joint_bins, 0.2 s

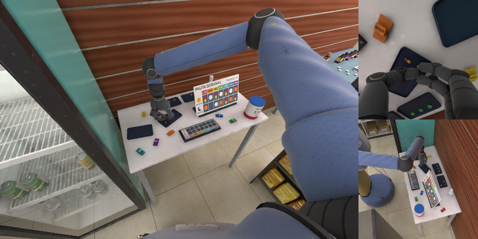R joints 97 22 -113 102 -71 -4 108, 758 -52 20, 10 -6 -99, 48 88 0, 0, tips 0 -11 158, 15 10 160, -15 7 159. Torso joints 644. Base. Camera 135 -21 685, 66 -14 -74, -21 -98 0

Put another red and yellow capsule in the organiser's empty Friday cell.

130 134 128 135 129 127 119 0 128 128 128 128 128 128 128 128 128 128 128 128 128
